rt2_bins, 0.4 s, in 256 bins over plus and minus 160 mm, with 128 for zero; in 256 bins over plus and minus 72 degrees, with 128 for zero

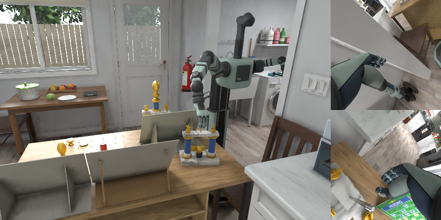R 479 -638 1046, -15 4 -99, 95 -26 -15, 22, tips 13 22 105, 17 57 105, 3 57 105, -10 57 103. L 218 400 1048, 0 1 -100, -77 64 0, 81, tips 13 10 103, 18 -89 104, 3 -90 105, -11 -90 102. Base. Camera 1313 -1290 1507, -83 43 -34, 46 89 1

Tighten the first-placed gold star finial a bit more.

0 140 139 127 128 128 156 183 128 128 128 128 128 128 128 128 128 128 128 128 128 128 128 128 128 128 0 128 128 128 128 128 128 128 128 128 128 128 128 128 128 128
